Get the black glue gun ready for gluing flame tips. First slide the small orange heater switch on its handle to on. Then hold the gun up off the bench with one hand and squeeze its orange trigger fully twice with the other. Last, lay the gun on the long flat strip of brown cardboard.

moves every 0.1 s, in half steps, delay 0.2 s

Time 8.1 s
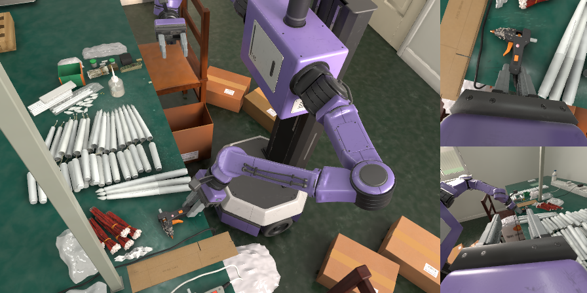C552 R476666465520511403402499479054e494656597 L491727366449582474454500589022e594659352

R515514421516496522500e436456438 L503476501500504500500e515508501
R522520393521494529500e419428408 L503468501497516499500
R526524374525492534500e417402379 L504464505493538498500
R526526370527490535500e430388359 L502462506490560497500
R528526367528488537500e448382345 L505460509487576498500
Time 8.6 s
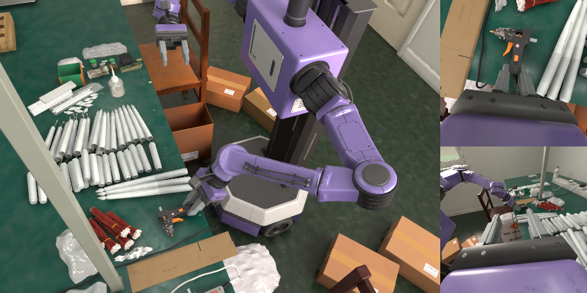C552 R478667455521520404403491477054e486652588 L491724366449582475456500590022e596660352

R526528370528488537500 L503460508485582501500
R526530370528486537500 L505460507484582503500
R526532370528486537500 L505460507484582508500
R526532370527484535500 L506460506481582513500
R525534372527482535500 L508460506480582515500
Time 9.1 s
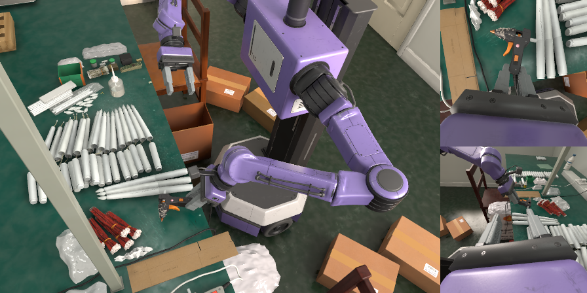C552 R483673428522542412410474465054e475630558 L492717367443582495503509600022e606667355

R526538374526480533500e538466330 L510460503479580520500
R525542377528480532500e544488334 L513462502480580522500
R525548377528480531500 L516464498480578526500
R525550383524480527500 L518468498482572527500
R523550397521484522500 L520474495484560527500
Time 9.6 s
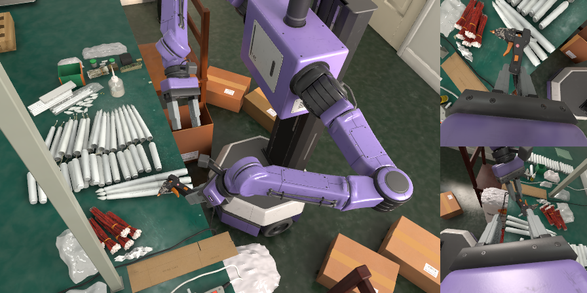C552 R489680402521563425423463448054e480619523 L494709368438577518554524580021e611672357

R520546419514488514500e533544400 L517482494488544521500
R512538445e521538433 L514490493491526512500
R507526466501498504500e510528463
R501514485e504514482 L506498498498504501500
R500506494e502506493
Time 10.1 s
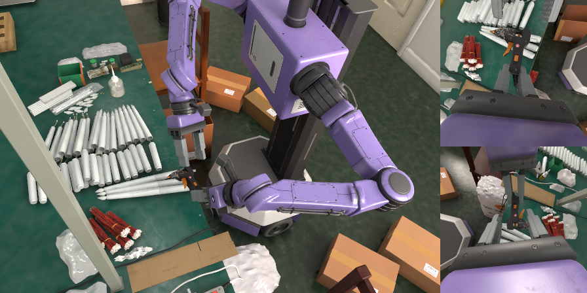C552 R493690382519575437435461434054e488626498 L497704367437569536575542551021e614676359

Re499500498
hold
hold
hold
hold
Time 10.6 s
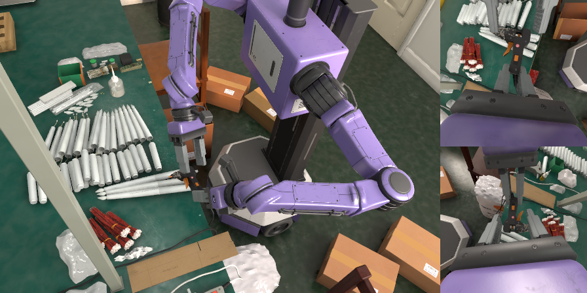C552 R493692380518575437436460435054e489628495 L498704367438570536576542549021e614676360

hold
hold
hold
hold
R503512490500502500500
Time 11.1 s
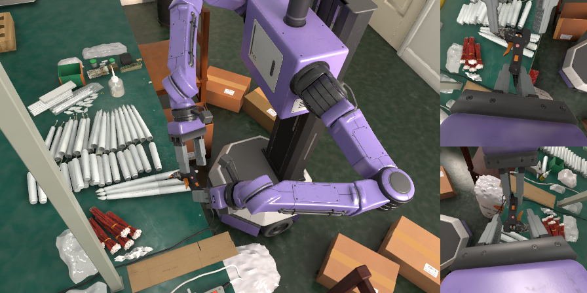C552 R493692380518575437436460435054e489628495 L498704367438570536576542549021e614676360

R508524480498504501500
R512542468497506499500
R514548461496508499500
R512542466
R510532475497506499500
hold
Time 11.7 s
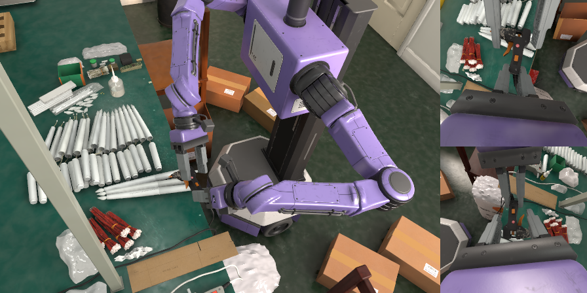C552 R495697376517574435434460437054e491631491 L498704367438570536576542549021e614676360

R502508495
R499502498
hold
hold
hold
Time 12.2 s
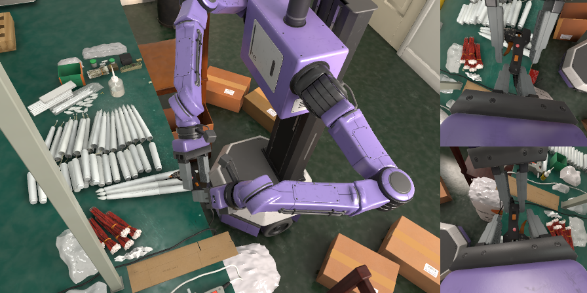C552 R496701372515574434432460439054e492634488 L498704367438570536576542549021e614676360

hold
hold
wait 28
R501498502498500501460
R501498502498500501460
R501500502500500500460
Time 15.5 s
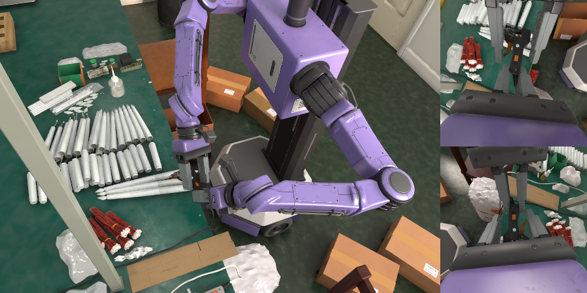C552 R496701372515574434432460439054e492634488 L498704367438570536576542549021e614676360

R498500501500500500490
R501500502502500499490
R501500502502498499490
hold
hold
hold
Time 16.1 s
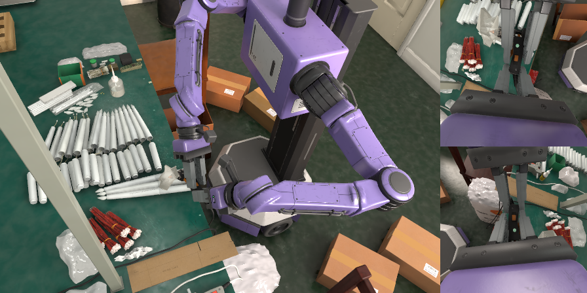C552 R496701372515573433432459440026e492633488 L498704367438570536576542550021e614676360

hold
hold
R501500502502500499528
hold
R508502504502498499500
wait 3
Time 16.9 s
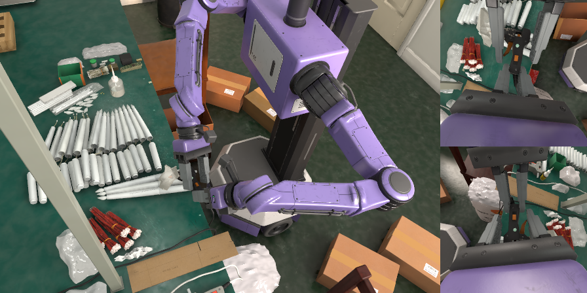C552 R496701372515573434432459439054e492633488 L498704367438570536576542549021e614676360

hold
R500500500500500500460
R500500500500500500460
R503502501500500500460
R499498503500500500490 L498498501501500502500
R501500502502500499490
R501500502502498499490 L500498500
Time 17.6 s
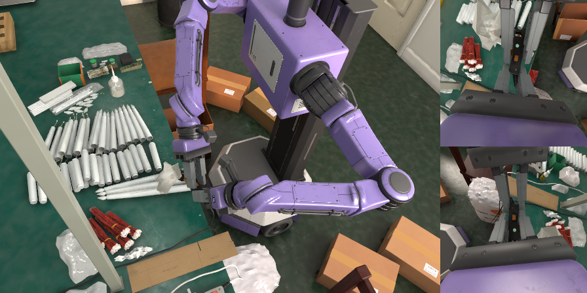C552 R496701372515573433432459439026e492633488 L498704367438570536576542550021e614676360

hold
hold
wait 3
R501500502502498499528
hold
R508502504
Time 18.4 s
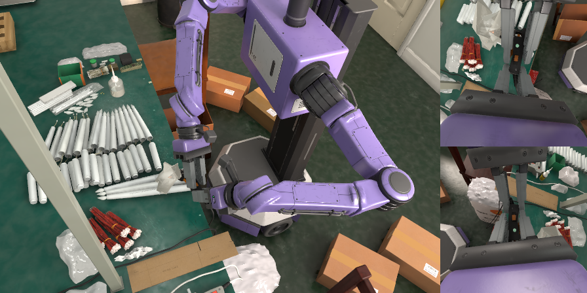C552 R496701372514573433432459440026e493633488 L498704367438569536576542550021e614676360

hold
R500494506
R497484516
R493466534 L501498497502496499500
R488442562e479446562 L500498489502490495500
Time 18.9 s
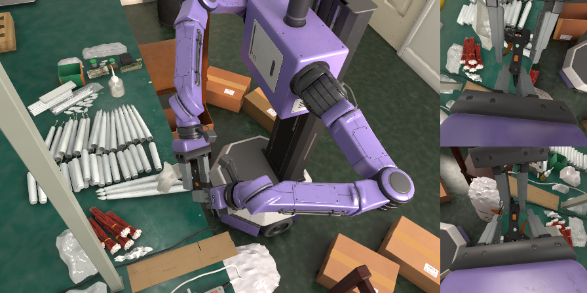C552 R496701373515574434432459439054e492633488 L498704367438569537576542549021e614676360

R485426586e475432585 L503496478507476489500
R487420602 L503494461510460481500
R488426606 L505492447515444478500
R493438600 L506496439517436477500
R496454586 L507502434518432479500
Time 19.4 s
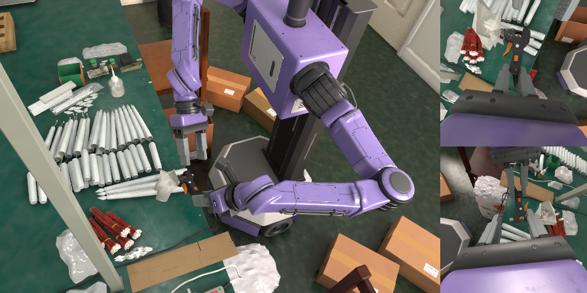C552 R494689387515573434432459439054e489623500 L498704363438572530571535561021e614676359

R499470564 L505508435519430481500
R500482542 L503516435517428483500
L500522439518428485500
L497530442518428490500
L493538450516428492500
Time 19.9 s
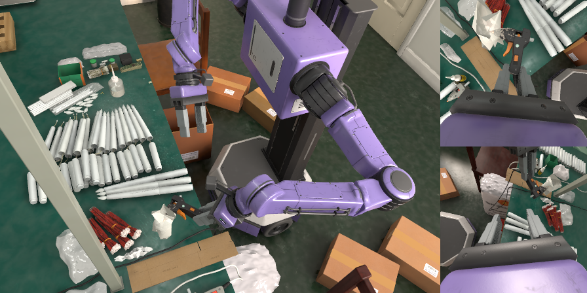C552 R493681401515573434432459439054e488613516 L499705350439579510537517591021e614675359

L490544455515428495500
L491548463514426497500
L489550470513432502500
L490552476511442502500
L490550482508458504500
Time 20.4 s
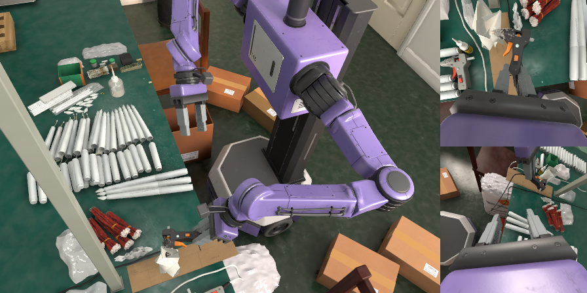C552 R493681402515574434432459439054e488613517 L498713340444582489487505599021e612673358

L490544489
L491534493503488501500
L494522496
L495516498
L498518501
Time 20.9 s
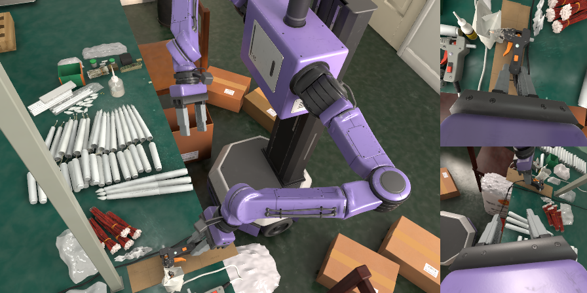C552 R493681402515574434432459439054e488613517 L495723336447582480464500593021e608670356

L500516500
L500512500
L500506500498500501500
hold
hold
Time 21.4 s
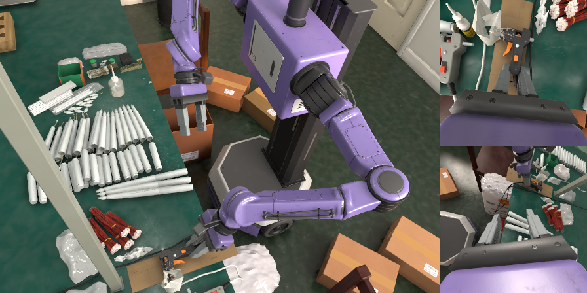C552 R493681402515574434432459439054e488613517 L495726336447582480464500593021e607669355

hold
hold
hold
L500500500500500500524
hold
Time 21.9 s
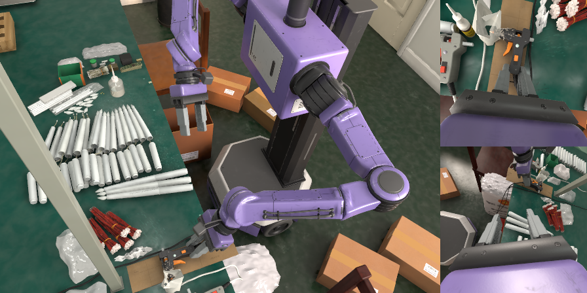C552 R493681402515574434432459439054e488613517 L495726336446582479464500593021e607669355

hold
hold
L501498502
L508486504
L520468508
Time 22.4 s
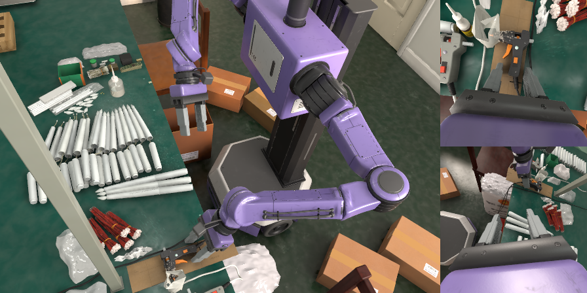C552 R493681402515574434432459439054e488613517 L495726336447582479464500593045e607669355

L539434514
L554400521
L559388524
L557392523
L542416517
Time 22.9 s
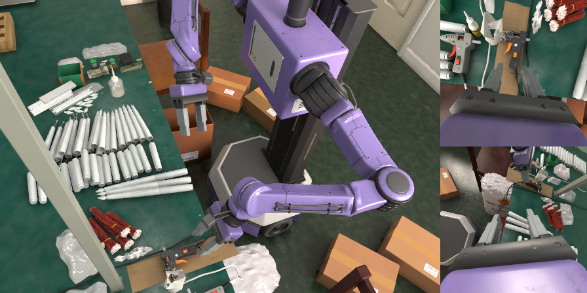C552 R493681402515574434432459439054e488613517 L501715338446582479464500593045e613674358

L529440511
L515466505
hold
hold
hold
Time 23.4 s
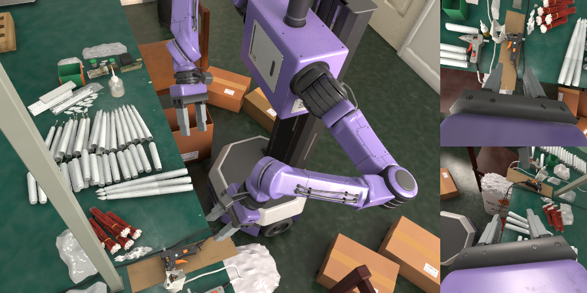C552 R493681402515574434432459439054e488613517 L508701341446582479464500593045e618678362

hold
hold
hold
hold
hold
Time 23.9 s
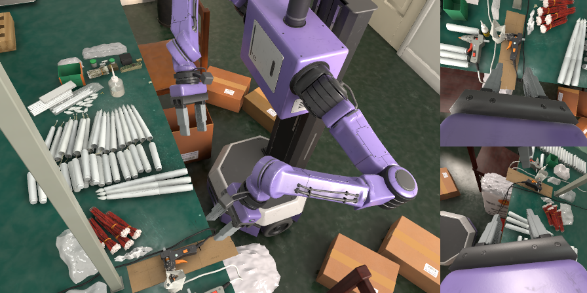C552 R493681402515574434432459439054e488613517 L508701341446582479464500593045e618678362

hold
hold
hold
hold
hold
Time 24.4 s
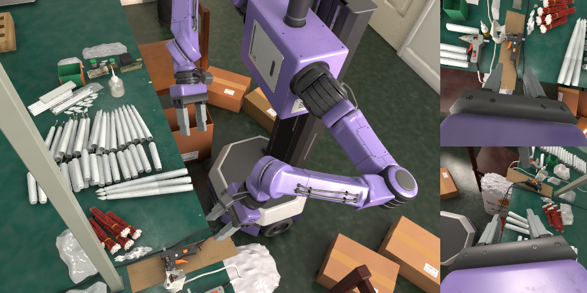C552 R493681402515574434432459439054e488613517 L508701341446582479464500593045e618678362

done
